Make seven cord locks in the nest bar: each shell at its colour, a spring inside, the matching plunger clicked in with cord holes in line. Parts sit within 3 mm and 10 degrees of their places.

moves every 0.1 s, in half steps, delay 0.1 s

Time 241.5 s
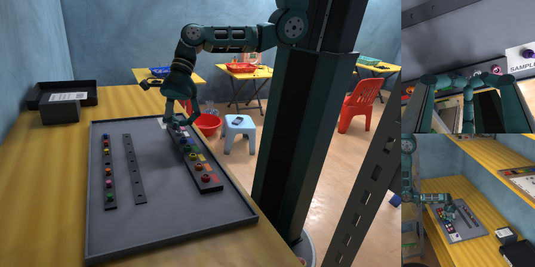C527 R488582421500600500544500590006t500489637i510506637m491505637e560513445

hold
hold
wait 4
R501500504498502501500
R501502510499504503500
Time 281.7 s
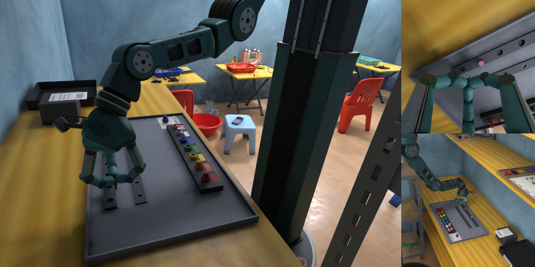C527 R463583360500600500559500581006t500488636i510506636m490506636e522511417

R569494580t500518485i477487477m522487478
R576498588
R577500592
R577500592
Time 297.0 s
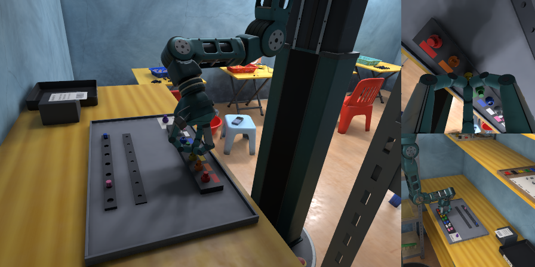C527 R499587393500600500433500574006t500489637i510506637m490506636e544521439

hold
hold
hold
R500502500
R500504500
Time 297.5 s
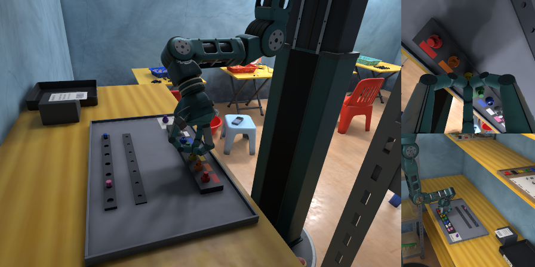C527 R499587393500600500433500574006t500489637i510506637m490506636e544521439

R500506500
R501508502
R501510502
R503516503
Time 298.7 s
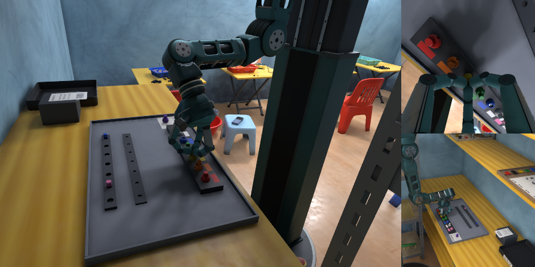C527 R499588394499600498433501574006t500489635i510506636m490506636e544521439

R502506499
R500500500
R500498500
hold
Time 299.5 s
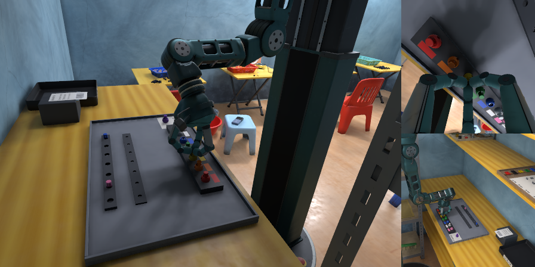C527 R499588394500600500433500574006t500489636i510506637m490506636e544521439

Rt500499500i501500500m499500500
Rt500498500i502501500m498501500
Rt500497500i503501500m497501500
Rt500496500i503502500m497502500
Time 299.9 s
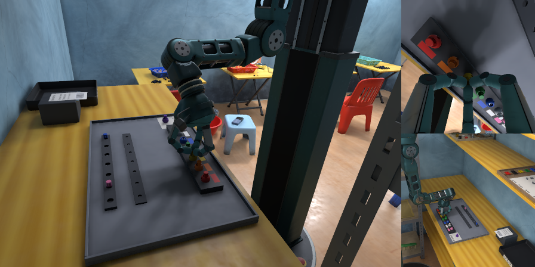C527 R499588394500600500433500574009t500487636i511507637m489506636e544521439

hold
Rt500499500
R498496501t500497500i503501500m497502500
R496492501500502500500
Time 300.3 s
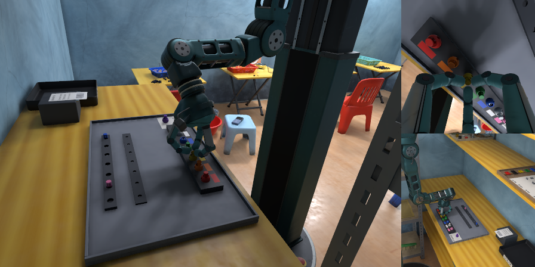C527 R499587394500600500433500574015t500484636i514508637m487508636e544521439

R487488504500510500500t500498500
R470486512500524500500
R446488520500542500500
R424496530500558500500
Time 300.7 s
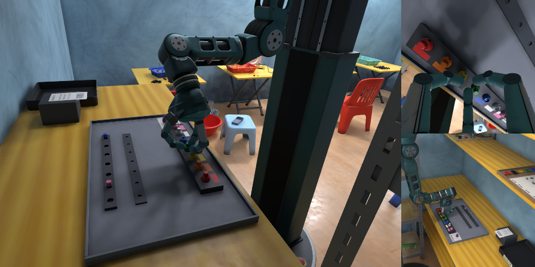C527 R493585396500600500447501585019t500482636i515509637m484509637e543521439

R410500534502568499500
R407500538502572499500
R405500538501574502500
R403500539501576502500
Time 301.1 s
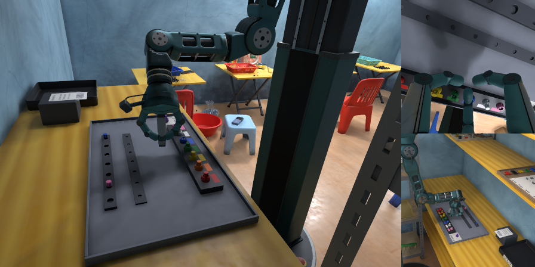C527 R473585404501600500498500600019t500482636i516509637m484509637e535520439

R405500536501576502500
R405500536501574502500
R405500536501574502500
R405500536503574501500
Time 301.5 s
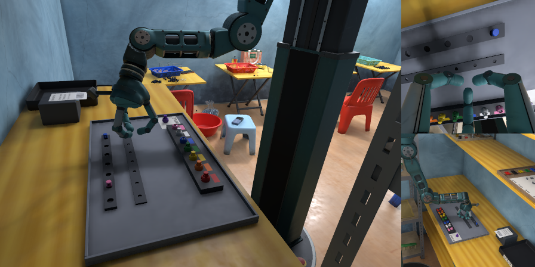C527 R452585412501600499551500586019t500482636i516509637m484509637e525517439

R412504534503568501500
R425512529501556502500
R448516520501540504500
R472514511501524502500
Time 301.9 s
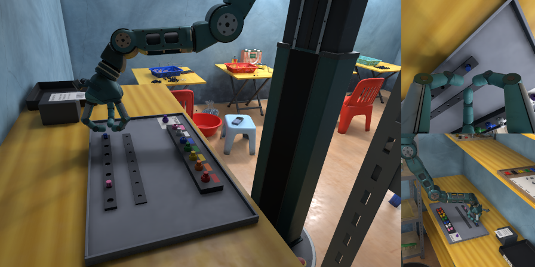C527 R436587418501600499582500557019t500482636i516509637m484509637e513512438

R489510504501510502500
hold
hold
hold
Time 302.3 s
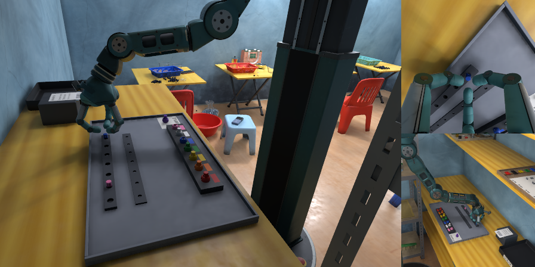C527 R435588419500600500585500553019t500482636i516509637m484509637e512511438

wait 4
Rt500501500i498499499m501499499
R498504501
R498510501
R498514501t500501500
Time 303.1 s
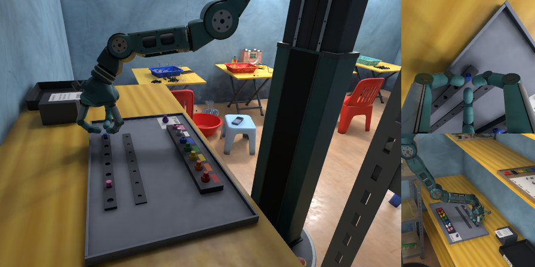C527 R434589419500600500585500553017t500483636i514508636m485509636e511511438

R501514502
R501510502
R500506500m501499500
Rm501500500
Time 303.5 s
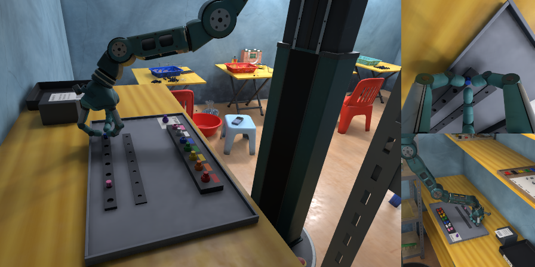C527 R434591419500600500585500553016t500484636i514508636m486508636e510510438

Rt500501500i499499500
Rt500502500m501499501
Rt500505500i496498500m503498501
hold
Rt500504500i496498500m504498500
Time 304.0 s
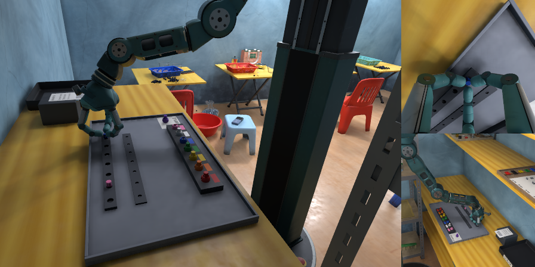C527 R434591419500600500585500553009t500488636i511506636m488507637e510510438

Rt500504500i496498500m505497500
Rt500504500i496498500
Rt500500499i499499499m502499498
Rt500500498
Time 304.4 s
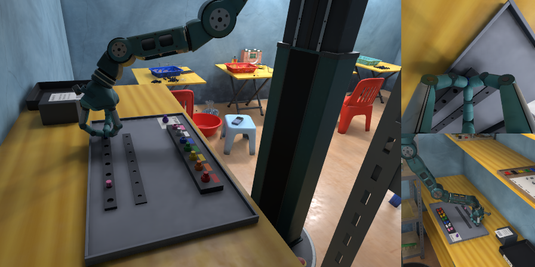C527 R434591419500600500585500553006t500489638i510506638m490506638e510510438

hold
hold
hold
Rm501500500
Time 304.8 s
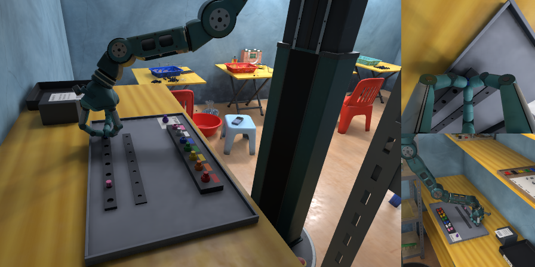C527 R434592419500600500585500553006t500489636i510506637m490506636e510510438

hold
hold
R500498500t500505497i494496495m506497495
R500494500t500509494i488493490m512493490
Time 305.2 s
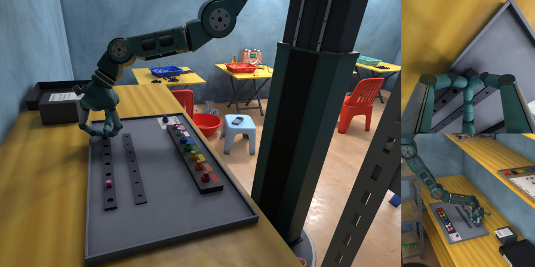C527 R434591419500600500585500553006t500489636i510506636m490506637e510510438

R502484499t500513490i483490484m517490485
R504476501500498500500
R513468500502490499500t500514490i482489484
R523466501502480499500t500514489i482489483m518490484
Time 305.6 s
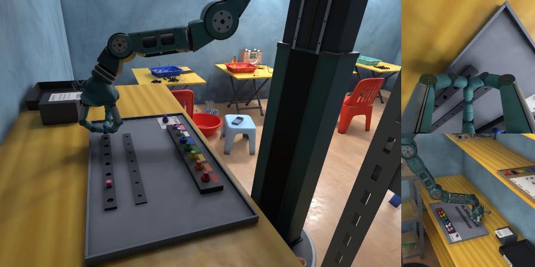C527 R435586419500600500583500556006t500489636i510506636m490506637e513512438

R544474500500464500500m518489483
R561482500499450498500t500516487i480488480m520488481
R578490501499434498500t500518485i478487477m522487478
R589496500499424498500i477486476m523487477
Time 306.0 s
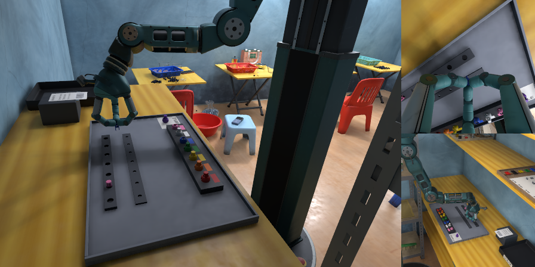C527 R448582419500600500558500581006t500489637i510506636m490506637e523516441

R597500499499420498500i477486476
R599500498499418498500i477486476
R599502498499418498500
R597502499499418498500
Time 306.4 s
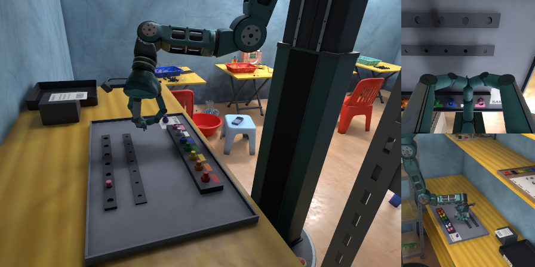C527 R469582419499600500501500600006t500489637i510506636m490506637e535520442

R590502499499424498500
R582500500501432497500
R565500499501446497500
R546502499499462498500
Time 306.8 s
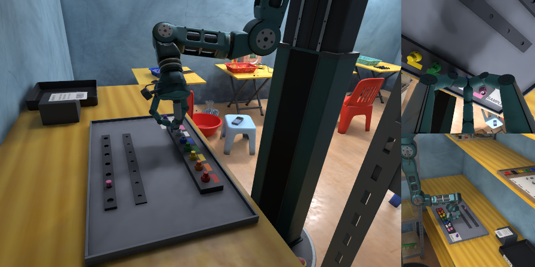C527 R486582419499600500453500588006t500489637i510506636m490506637e544521443

R525502500499478498500
R511500501502490499500
hold
R500502500499500498500
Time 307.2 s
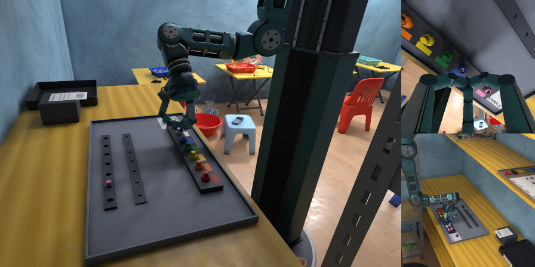C527 R490582419499600500444499583006t500489637i510506636m490506637e545521443

hold
R500500500
hold
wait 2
R502502493500498500500
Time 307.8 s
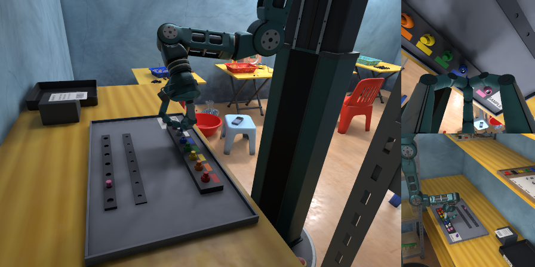C527 R490582419500600500444500583006t500489637i510506636m490506637e545521443

R506504485500496500500
R507506483500494500500
R509508484500494500500
R505508490
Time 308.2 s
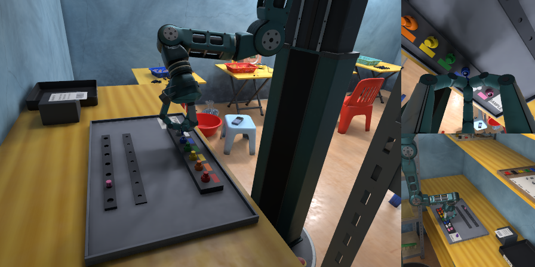C527 R491583416500600500441500581006t500489637i510506636m490506637e545521443

R503508497
R500508500
R498508501
R498508501
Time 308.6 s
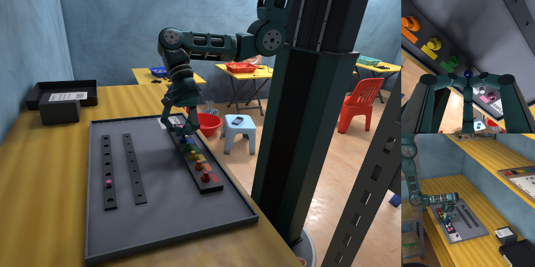C527 R492585415500600500441500580006t500489637i510506636m490506637e545521442

R500508500
R500506500
R500504500
hold
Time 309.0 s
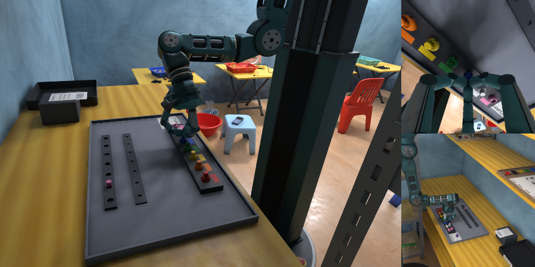C527 R491586415500600500441500580006t500489637i510506636m490506637e545521442

hold
Ri478486475
Ri478486475
Ri478486475
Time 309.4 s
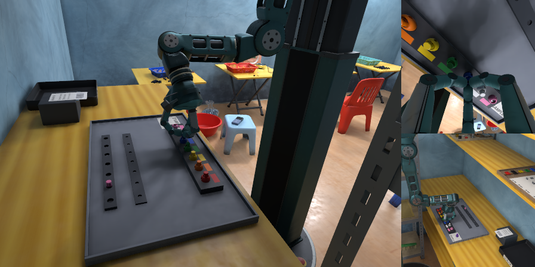C527 R491587415500600500441500581006t500489637i510506636m490506637e545521442

Ri478486476
Ri478486476
Ri478486476m522487478
Ri478486476
R500502500i478486475
R500504500i478486475
R500506500i478486476
R500508500i478485476
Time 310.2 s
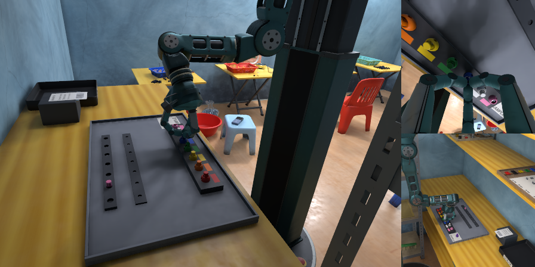C527 R491587415500600500441500581006t500489637i510506636m490506637e545521442

R501510502i478485476m522487478
R503514503i478485476m522487478
R503518503i478485476m522487478
R505522503i478485476m522487478
